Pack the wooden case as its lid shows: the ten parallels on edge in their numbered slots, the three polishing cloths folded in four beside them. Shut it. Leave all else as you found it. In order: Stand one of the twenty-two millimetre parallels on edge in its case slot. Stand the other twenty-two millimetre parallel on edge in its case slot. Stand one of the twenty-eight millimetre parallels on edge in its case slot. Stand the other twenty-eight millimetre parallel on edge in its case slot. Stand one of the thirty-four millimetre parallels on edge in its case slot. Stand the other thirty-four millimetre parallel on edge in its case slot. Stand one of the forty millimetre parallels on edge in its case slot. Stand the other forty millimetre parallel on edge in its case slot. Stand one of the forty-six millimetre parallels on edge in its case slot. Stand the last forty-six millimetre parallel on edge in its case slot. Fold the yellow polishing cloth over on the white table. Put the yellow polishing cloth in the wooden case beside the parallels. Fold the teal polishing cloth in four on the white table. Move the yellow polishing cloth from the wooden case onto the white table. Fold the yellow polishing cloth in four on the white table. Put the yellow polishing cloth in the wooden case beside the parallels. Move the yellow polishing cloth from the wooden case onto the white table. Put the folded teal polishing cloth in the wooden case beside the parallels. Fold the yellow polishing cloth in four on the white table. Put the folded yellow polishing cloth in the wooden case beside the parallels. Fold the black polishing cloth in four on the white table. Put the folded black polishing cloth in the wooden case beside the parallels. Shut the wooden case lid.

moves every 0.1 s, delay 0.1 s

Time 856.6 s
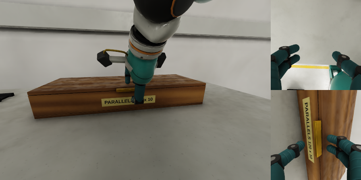C517 R499522332485570569485429569045t500468646i512531647m488530646e573449311 L413496269500600500598500521068t500543645i512458647m488458646e368440210 E488517

R504499489499500499500t500496500i500504500m500504500 Li500496500m500496500
R506497490498498498500t500495500i500505500m500505500e503491497 Lt500504500i500496500m500496500
R508494491497496497500 Li500496500m500496500
R511490492495495495500t500494500i500506500m500506500 Lt500504500i500496500m500496500
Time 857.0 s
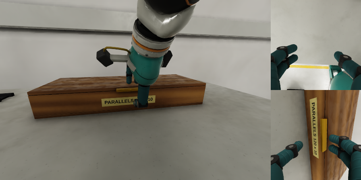C517 R501521327485572568484430570054t500464646i512535647m488535646e573448311 L413496269500600500598500521076t500547645i512454647m488454646e368440209 E488517

R513490493494494493500t500496500i500504500m500504500 Lt500503500
R513488494494493493500t500493500i500507500m500507500 Lt500504500i500496500m500496500
R514488494493492493500t500497500i500504500m500504500
R515487494493492493500t500492500i500508500m500508500 Lt500505500i500495500m500495500
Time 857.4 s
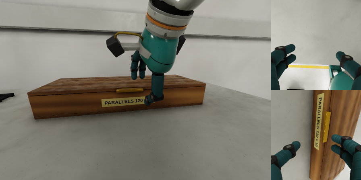C517 R507517324486578561471438573065t500458646i512540647m488540646e580441307 L413497269500600500598500521084t500551645i512450647m488450647e368440209 E488517

R515487494494492492500t500496500i500504500m500504500 Lt500503500i500497500m500497500
R515488494494492492500t500491500i500508500m500509500 Lt500505500i500495500m500495500
R515488495493492493500t500496500i500504500m500504500 Lt500502500i500498500m500498500
R515488496493491494500t500492500i500508500m500508500 Lt500505500i500495500m500495500
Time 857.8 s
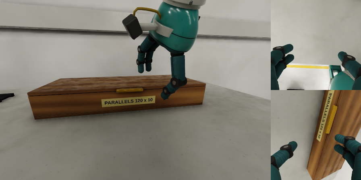C517 R513512321488585551456449574078t500452646i512547647m488547646e589435302 L413497269500600500598500521093t500555645i512446647m488446647e368440209 E488517

R516489497493490494500t500497500i500503500m500503500 Lt500503500i500497500m500497500
R517490498493489494500t500493500i500507500m500507500 Lt500505500i500495500m500495500
R517491498493489495500t500498500i500502500m500502500 Lt500503500i500497500m500497500
R518491499493488495500t500493500i500508500m500507500 Lt500505500i500495500m500495500
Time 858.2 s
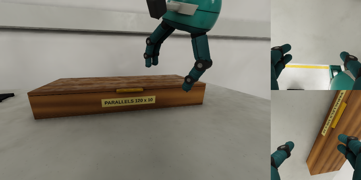C517 R520507319489591540441462571091t500445646i512553647m488553647e598433296 L413497269500600500598500521101t500560646i512441647m488442647e368440209 E488517

R518490499492488495500t500498500i500502500m500502500 Lt500503500i500497500m500497500
R517490498492488495500t500493500i500508500m500508500e515497487 Lt500505500i500495500m500495500
R517490499493488495500t500498500i500502500m500503500e513497488 Lt500502500i500497500m500497500
R518491499493487495500t500492500i500508500m500508500 Lt500504500i500495500m500495500
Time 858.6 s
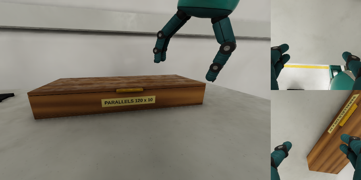C517 R528503318490596527426475563101t500440646i512559647m488559647e606432290 L413497269500600500598500521111t500565646i512437647m488437647e368440209 E488517

R517490499493487495500t500497500i500503500m500502500 Li500497500m500497500
R518491499492488495500t500493500i500508500m500507500 Lt500505500i500496500m500496500
R518491498492488495500t500498500i500502500m500503500 Lt500503500
R517491498493488495500t500493500i500507500m500507500 Lt500504500i500496500m500496500
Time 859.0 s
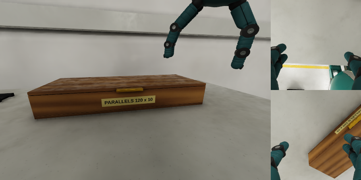C517 R536498317493599514414487550114t500434646i512566647m488565647e611432286 L413496269500600500598500521120t500569645i512432647m488432647e368440209 E488517

R516491499493489495500t500497500i500502500m500503500
R513493499494490496500t500494500i500506500m500506500 Lt500504500i500496500m500496500
R510495499495492497500 Li500498500
R507497500497495498500
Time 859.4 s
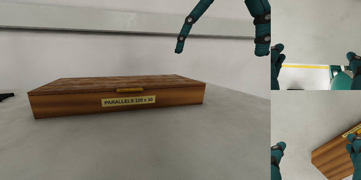C517 R543495316498600503406497535126t500428646i512571647m488572647e612433284 L413496269500600500598500521126t500574645i512427647m488427647e368440210 E488517

R504498500
R501499500500500499500
R500500500
hold
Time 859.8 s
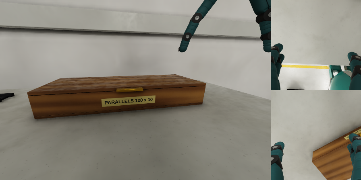C517 R545494315500600500405500531126t500425646i512575647m488575647e613433284 L413496269500600500598500521126t500576645i512426647m488426647e368440209 E488517

hold
hold
hold
hold
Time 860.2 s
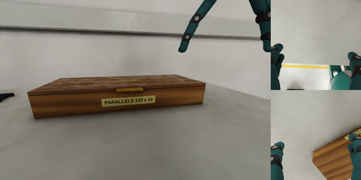C517 R545494316500600500405500531126t500425646i512575647m488575647e612433284 L413496269500600500598500521126t500576645i512426647m488426647e368440209 E488517

hold
hold
hold
hold
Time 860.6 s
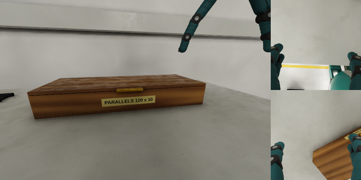C517 R545494316500600500405500531126t500425646i512575647m488575647e612433284 L413496269500600500598500521126t500576645i512426647m488426647e368440210 E488517

done
